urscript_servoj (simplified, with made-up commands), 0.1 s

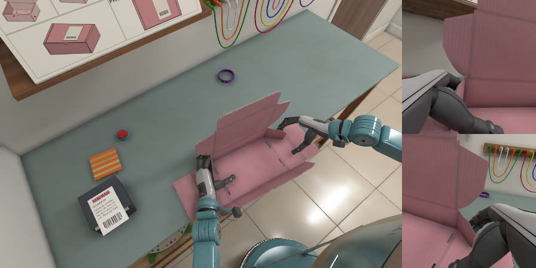R joints -3 34 -15 122 26 -48 51, 435 -183 848, 17 54 -82, 98 -18 8, 74, tips 16 3 125, 21 92 126, 4 91 125. L joints 18 29 -45 88 49 2 30, 503 60 820, 29 -80 -53, -92 -7 -39, 92, tips 35 5 124, 20 -104 125, 4 -101 125. Torso joints 321. Base. Camera 278 277 1547, 43 -29 -86, -58 -81 -2
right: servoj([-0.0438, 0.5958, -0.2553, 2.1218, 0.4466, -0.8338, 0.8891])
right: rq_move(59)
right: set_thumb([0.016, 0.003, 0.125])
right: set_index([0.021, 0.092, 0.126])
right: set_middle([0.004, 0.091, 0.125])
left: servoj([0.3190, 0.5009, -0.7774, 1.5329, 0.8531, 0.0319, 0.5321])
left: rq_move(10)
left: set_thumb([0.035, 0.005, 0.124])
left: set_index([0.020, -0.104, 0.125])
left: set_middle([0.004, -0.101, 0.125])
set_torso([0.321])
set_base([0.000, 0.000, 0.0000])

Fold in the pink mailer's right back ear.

right: servoj([-0.0980, 0.4378, -0.2870, 2.1939, 0.2198, -0.9197, 0.9542])
right: rq_move(61)
right: set_index([0.021, 0.091, 0.126])
right: set_middle([0.004, 0.090, 0.125])
left: servoj([0.3115, 0.4701, -0.7863, 1.4778, 0.8183, 0.0748, 0.4926])
left: rq_move(50)
left: set_thumb([0.001, 0.000, 0.124])
left: set_index([0.021, -0.097, 0.127])
